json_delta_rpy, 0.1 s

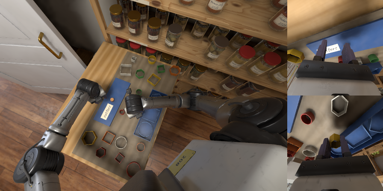R 324 -90 101, 0 1 -100, -21 -98 -1, 29. L 534 13 89, 1 0 -100, -10 -99 0, 45. Base. Camera 199 -35 795, 23 -21 -95, -67 -74 0

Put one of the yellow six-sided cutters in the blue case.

{"right": {"position": {"x": -2.4, "y": -22.4, "z": 0.3}, "rotation": {"roll": 0.1, "pitch": -0.1, "yaw": 0.9}, "grip": 0.17}, "left": {"position": {"x": -19.7, "y": -6.1, "z": -1.3}, "rotation": {"roll": -0.3, "pitch": 0.0, "yaw": -1.1}}}
